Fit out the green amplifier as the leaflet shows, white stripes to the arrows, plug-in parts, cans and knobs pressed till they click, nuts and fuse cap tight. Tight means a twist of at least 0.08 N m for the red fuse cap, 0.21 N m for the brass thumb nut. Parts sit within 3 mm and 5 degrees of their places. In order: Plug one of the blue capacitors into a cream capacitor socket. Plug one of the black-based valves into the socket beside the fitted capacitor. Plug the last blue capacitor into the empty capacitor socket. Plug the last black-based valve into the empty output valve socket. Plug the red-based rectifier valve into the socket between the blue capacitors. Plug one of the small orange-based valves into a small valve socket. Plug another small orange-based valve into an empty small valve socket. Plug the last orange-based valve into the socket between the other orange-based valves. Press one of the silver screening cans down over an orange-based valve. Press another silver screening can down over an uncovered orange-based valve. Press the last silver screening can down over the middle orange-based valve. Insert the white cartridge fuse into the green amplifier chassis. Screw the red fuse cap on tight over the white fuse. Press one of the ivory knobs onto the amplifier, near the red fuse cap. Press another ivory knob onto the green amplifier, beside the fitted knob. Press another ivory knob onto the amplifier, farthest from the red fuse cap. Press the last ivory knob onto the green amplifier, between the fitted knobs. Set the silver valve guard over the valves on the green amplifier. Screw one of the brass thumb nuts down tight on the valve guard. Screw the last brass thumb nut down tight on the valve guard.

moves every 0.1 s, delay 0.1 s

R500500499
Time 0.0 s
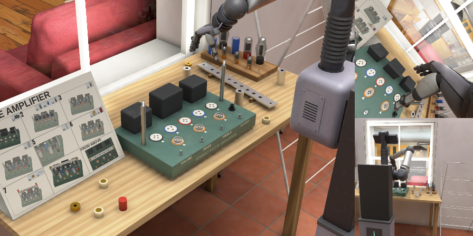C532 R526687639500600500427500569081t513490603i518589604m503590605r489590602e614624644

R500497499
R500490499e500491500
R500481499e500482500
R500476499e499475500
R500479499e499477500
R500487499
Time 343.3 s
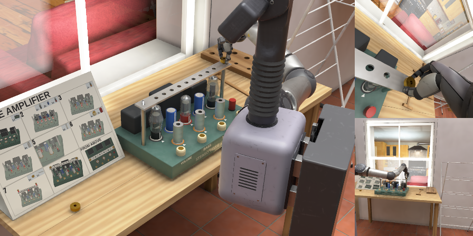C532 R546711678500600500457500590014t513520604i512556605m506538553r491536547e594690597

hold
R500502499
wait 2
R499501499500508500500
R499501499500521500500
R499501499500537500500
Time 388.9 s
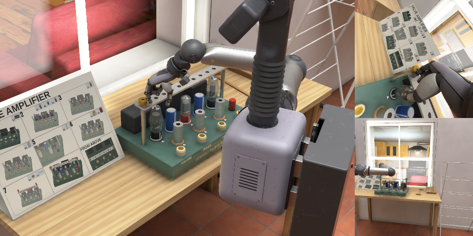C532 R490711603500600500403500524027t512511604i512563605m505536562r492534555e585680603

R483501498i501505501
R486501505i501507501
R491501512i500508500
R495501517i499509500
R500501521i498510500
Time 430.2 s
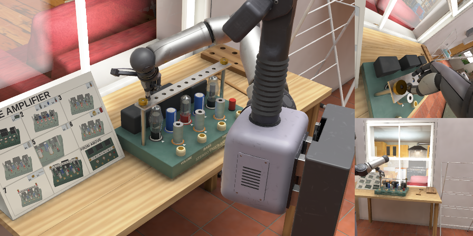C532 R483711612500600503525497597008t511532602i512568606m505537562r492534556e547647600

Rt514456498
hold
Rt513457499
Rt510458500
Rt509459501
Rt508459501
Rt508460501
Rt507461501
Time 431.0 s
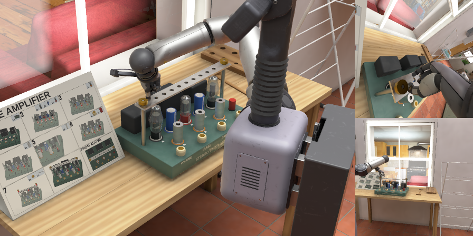C532 R483711612500600502525498597006t509534600i512568606m505537562r492534556e547647600

Rt506461501
Rt505461502
hold
hold
R489504486498484499500
R485503483498470499500
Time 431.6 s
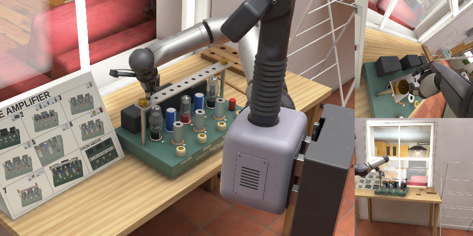C532 R482711612500600502525498597006t508534599i512568606m505537562r492534556e547647600

R484503481498458499500t507462503
R486503480499454500500t506462503
R487504480499452500500t510461503
R488506482499452500500t511464503
R491504492500453499500t505491501
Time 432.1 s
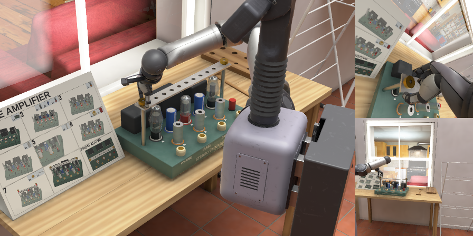C532 R477712605501600500462500592040t512500602i512568605m505537562r492534556e558651603

R498501499500453500500t499508502
R500501498500453501500t500511503
R498500495500453501500t501508501
R495500493500453501500t500504501
R495500495500455500500t500502500
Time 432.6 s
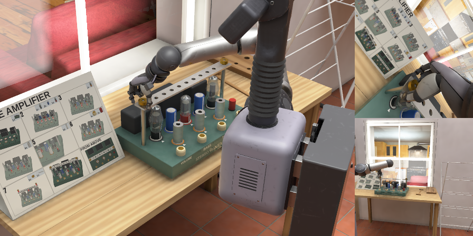C532 R476713604501600500413501549031t513509605i512568605m505537562r492534556e571660605

R497499497501468501500
R499499499501482501500
hold
R499499498500498500500
hold
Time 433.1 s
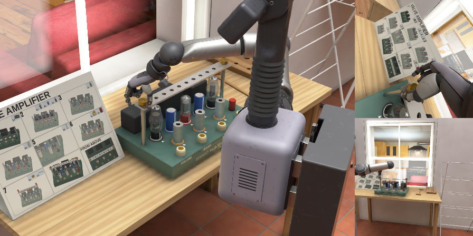C532 R476713604500600501403500523030t513510605i512568605m505537562r492534556e573663605

R499500499
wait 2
Rt500505500i500495500
hold
Ri500495500
R500500499t500504500i500494500
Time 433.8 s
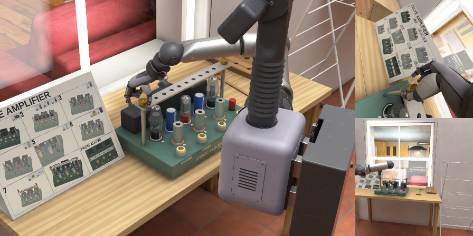C532 R476713604500600500403500523026t513512605i512565606m505537562r492534556e573663605

Rt500504500i500494500
Rt500505500i500494500
Rt499500500i500494500
Ri500494500
Rt500499500i501494500
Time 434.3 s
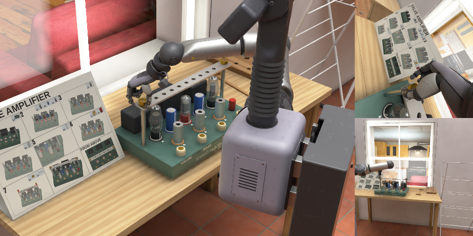C532 R476713604500600500403500523020t513514605i513555606m506537562r492534556e573663605

Ri501494500
Ri501494500
Ri501494500
Ri501494500
Rt500506499i500496498
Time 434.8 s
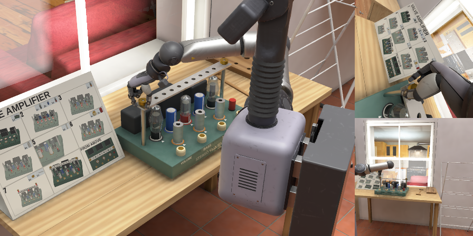C532 R476713604500600500403500523016t513513605i514547606m506537562r492534556e573663605

Rt501516497i502487495m500500498r500500498
Rt502527493i504480489m500500497
Rt503533489i505477486r500500497
Ri503486490m500500497
Ri501494496m500500497r500500498
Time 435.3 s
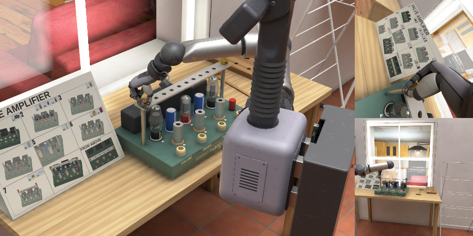C532 R477713603500600500403500523000t514520604i517526597m506537560r492534553e573663605

Rr500500498
Rm500500497r500500498
Rt502526490i502494495r500500498
Rt501526490m500500498r500500498
Rm500500498r500500498
Ri502494495r500501498
Rm500501498
Rt501525490i502495495
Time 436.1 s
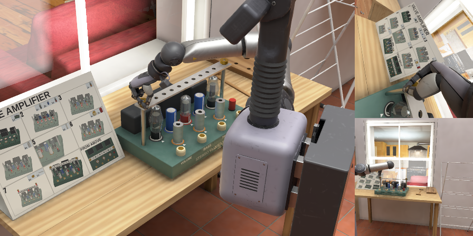C532 R477713603501600500403501523000t514521604i517527597m506537553r492535548e573663605

Rr500501499
hold
Ri502495496
hold
hold
hold
hold
hold
Rt501524491i502496496
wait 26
R497501500500500500500
hold
Rt501524491
hold
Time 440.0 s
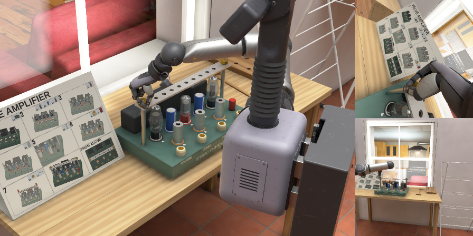C532 R477713603501600500403501523000t514522603i517529596m506538553r492536547e573664605

hold
Rt501518494i501501500m500500501r500500501
Rt500503499i498520507m500499505r500499504
Rt499489502i496537509m500499509r500498507
Rt498486502i496537507r500500506
Rt498486501r500499505
Rt499490500m500500502
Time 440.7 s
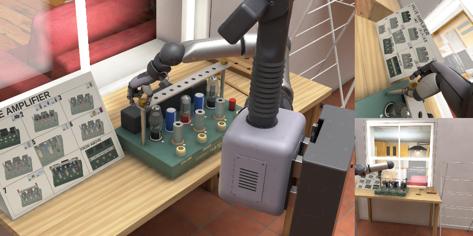C532 R476713603501600500403501523026t513512605i513565605m506537561r492535554e573663605

Rt500496499
Rt500501500
Rt500503500i500499500
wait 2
R500499499t500501500
hold
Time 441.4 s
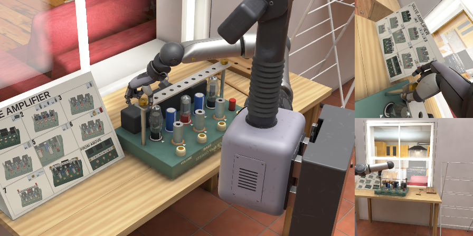C532 R476714603501600500403501523031t512510605i512569605m506537562r492533556e573663605

hold
Rt500501500
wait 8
R501497503
R503495507
R505494510
R506494510
R505496507
hold
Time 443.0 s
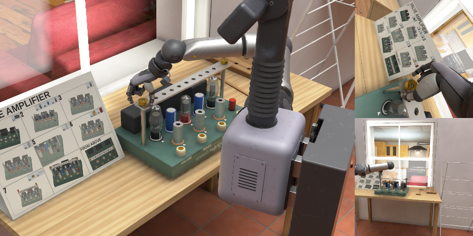C532 R478712607501600500403501523031t512510605i512569605m506537562r492533556e575665605

hold
hold
hold
Rt500504500i500495500
hold
Rt500504500i500495500
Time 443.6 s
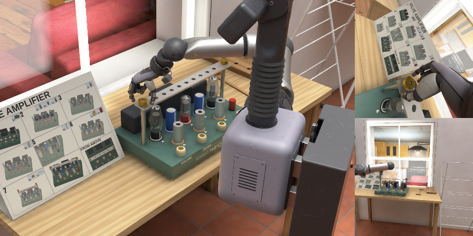C532 R478712607501600500403501523026t512512605i512566605m506537562r492533556e576666605

Rt500504500i500495500
Rt500504500i500495500
Rt500505500i500495500
Rt500505500i500495500
Rt500505500i500495500
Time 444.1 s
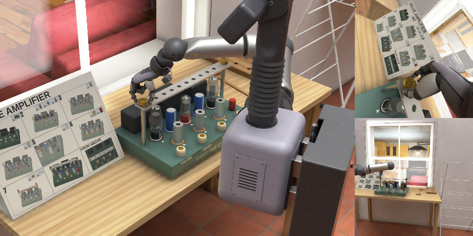C532 R478712607501600500403501523017t513518605i512558605m506537562r492533556e576666605

Rt500500499i500495500
Ri500497500
Rt501513497i502490497m500500499r500500499
Rt502525493i503480492m500500497r500500497
R500499499t503532489i505473488
Ri505474488m500500497r500500497
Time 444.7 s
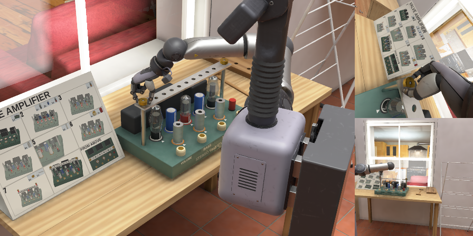C532 R479712607501600500403501523013t513520604i513555605m506537560r492534553e576666605

Rm500500497r500500498
Rt503530488r500500498
Rm500500497r500500498
hold
Ri505473488m500500497r500500498
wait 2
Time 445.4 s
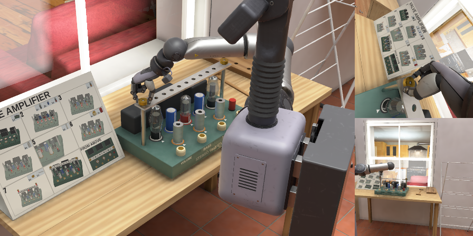C532 R479712607501600500403501523013t513521604i513555605m506537554r492534549e576666605

Rm500501499r500501499
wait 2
R499499499500509501500m500500499r500501499
R499499499500519501500
R499499499501527500500
R499499499501530500500t505530488r499501499
R499499500501531500500
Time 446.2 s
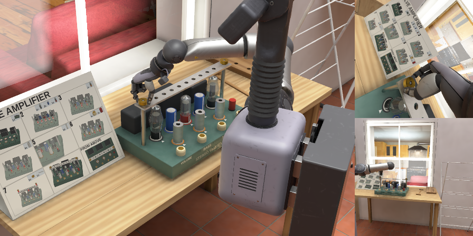C532 R478712607500600500409500542013t509521604i513555605m506538552r492535547e574663605

R500499501500531500500
R500499501500532500500t512530488i505474488
R501499501500531500500
R501499500500525500500t517530488
R501499499500496500500
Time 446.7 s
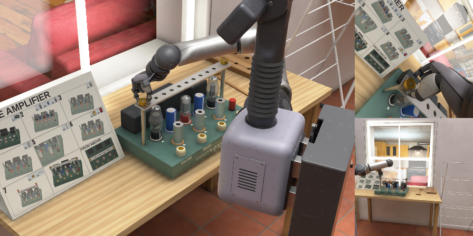C532 R478712607500600500434500575012t502521603i514553605m506538552r491536547e567656604

Rt520531488i503476489
Rt521531488
hold
Rt519531488
Rt515524492i501479491
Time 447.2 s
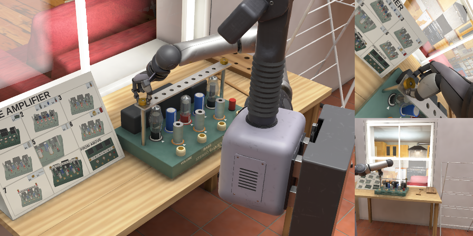C532 R478712607500600500429500570012t505521604i515553605m506538552r491536547e569658604

R500499499t506508499i500493498
Rt500499500i501501500
R501496499t500498500i501502500
R502492498t501497500i500503500
R507481496t501496500i500504500
R515470492t504489500i499513500m500499504r500499504
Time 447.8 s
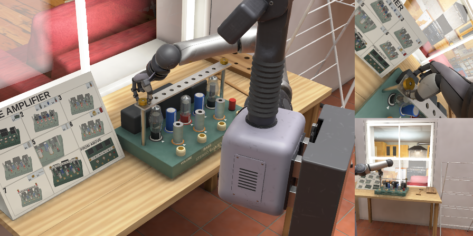C532 R478711607500600500429500570017t504518604i516557605m506538552r491536547e569658604

R526462487t506485500i498521500m500499505e524521501
R533461484t506488500i498515500m500500505r500499504e525529501
R530469486i498506500m499500505r501499504e520529501
R522479490m499500505r501499504e514519500
Rt501500501r500499504
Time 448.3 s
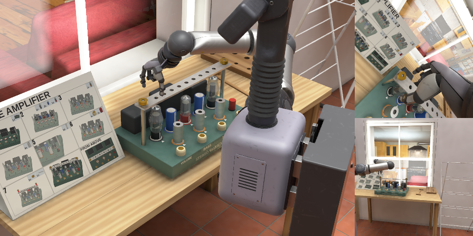C532 R489697603500600500429500570041t511503604i513576606m505537559r492534553e579667604

R504495497m500500502
Rr500500501
Rt501500500
hold
R500500499
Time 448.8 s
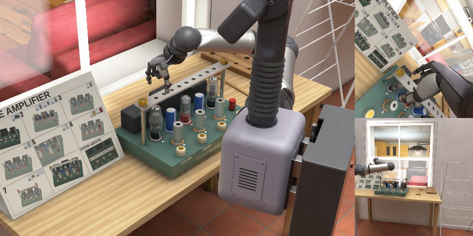C532 R491695602500600500429500570041t512503605i513575606m505536562r492534555e579667604

hold
hold
hold
hold
hold
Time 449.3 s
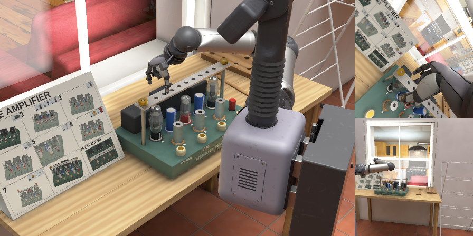C532 R491695602500600500429500570041t513503605i513575606m505536562r492534555e579667604

done
